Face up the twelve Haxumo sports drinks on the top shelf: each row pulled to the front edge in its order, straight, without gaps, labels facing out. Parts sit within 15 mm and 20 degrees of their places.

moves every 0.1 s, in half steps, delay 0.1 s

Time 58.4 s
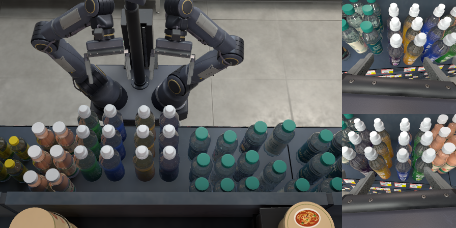C564 R458761403511566426401500485110e395775457 L506761403490567426401500514110e561782449

hold
R498500500 L498500500
L496500501
hold
hold
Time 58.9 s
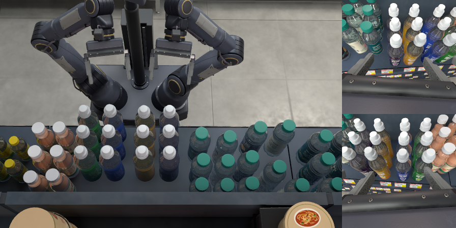C564 R458761403511566426401500485110e395775457 L505761403490567426401500514110e561782450

hold
hold
hold
hold
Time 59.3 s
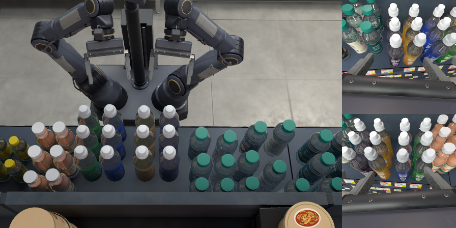C564 R458761403511566426401500485110e395775457 L505761403490567426401500514110e561782450

hold
hold
hold
hold
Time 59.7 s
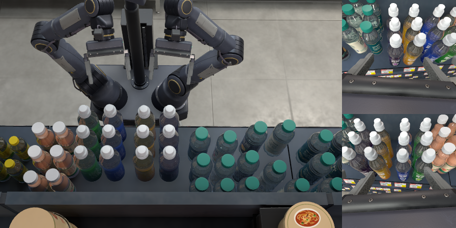C564 R458761403511566426401500485110e395775457 L505761403490567426401500514110e561782450

done
